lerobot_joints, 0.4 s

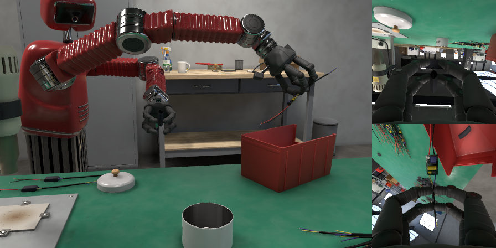R joints -51 147 42 44 -83 49 96, 826 -534 252, 63 -39 -68, 6 89 -46, 1, tips 18 -9 130, 18 8 130, -18 7 130, -18 -8 129. L joints 100 -16 -106 77 -40 -4 46, 418 -431 139, 1 -98 -21, 100 1 -4, 17, tips 18 16 147, 18 -17 147, -18 -14 148, -18 14 147. Torso joints 270. Camera 373 -1351 366, 13 96 -23, 99 -13 0
{"right_j1.pos": -50.7, "right_j2.pos": 146.8, "right_j3.pos": 42.1, "right_j4.pos": 44.5, "right_j5.pos": -83.0, "right_j6.pos": 48.7, "right_j7.pos": 96.3, "right_grip.pos": 1, "right_thumb_x.pos": 18.4, "right_thumb_y.pos": -9.1, "right_thumb_z.pos": 129.7, "right_index_x.pos": 18.4, "right_index_y.pos": 7.7, "right_index_z.pos": 130.1, "right_middle_x.pos": -18.4, "right_middle_y.pos": 7.5, "right_middle_z.pos": 129.6, "right_ring_x.pos": -18.4, "right_ring_y.pos": -7.5, "right_ring_z.pos": 129.1, "left_j1.pos": 100.5, "left_j2.pos": -16.0, "left_j3.pos": -105.7, "left_j4.pos": 77.1, "left_j5.pos": -40.2, "left_j6.pos": -4.2, "left_j7.pos": 46.4, "left_grip.pos": 13, "left_thumb_x.pos": 18.4, "left_thumb_y.pos": 16.3, "left_thumb_z.pos": 146.6, "left_index_x.pos": 18.4, "left_index_y.pos": -16.5, "left_index_z.pos": 146.6, "left_middle_x.pos": -18.4, "left_middle_y.pos": -14.4, "left_middle_z.pos": 147.5, "left_ring_x.pos": -18.4, "left_ring_y.pos": 13.9, "left_ring_z.pos": 147.3, "t1.pos": 270.2}

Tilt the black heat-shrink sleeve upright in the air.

{"right_j1.pos": -50.7, "right_j2.pos": 146.7, "right_j3.pos": 42.0, "right_j4.pos": 44.5, "right_j5.pos": -82.9, "right_j6.pos": 48.7, "right_j7.pos": 96.4, "right_grip.pos": 0, "right_thumb_x.pos": 18.4, "right_thumb_y.pos": -7.9, "right_thumb_z.pos": 128.8, "right_index_x.pos": 18.4, "right_index_y.pos": 5.5, "right_index_z.pos": 128.6, "right_middle_x.pos": -18.4, "right_middle_y.pos": 3.7, "right_middle_z.pos": 127.7, "right_ring_x.pos": -18.4, "right_ring_y.pos": -4.1, "right_ring_z.pos": 127.6, "left_j1.pos": 99.5, "left_j2.pos": -15.9, "left_j3.pos": -104.9, "left_j4.pos": 76.6, "left_j5.pos": -42.0, "left_j6.pos": -3.3, "left_j7.pos": 44.8, "left_grip.pos": 13, "left_thumb_x.pos": 18.4, "left_thumb_y.pos": 16.0, "left_thumb_z.pos": 146.7, "left_index_x.pos": 18.4, "left_index_y.pos": -16.8, "left_index_z.pos": 146.7, "left_middle_x.pos": -18.4, "left_middle_y.pos": -8.6, "left_middle_z.pos": 145.6, "left_ring_x.pos": -18.4, "left_ring_y.pos": 8.5, "left_ring_z.pos": 145.5, "t1.pos": 270.2}
